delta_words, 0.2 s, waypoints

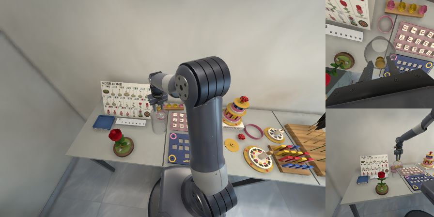R -29 565 470, 0 100 0, 92 0 40, 40. Base. Head 6 50. Camera 824, 0 77 64, 100 0 0

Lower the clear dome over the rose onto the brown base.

R down 2 B500500500
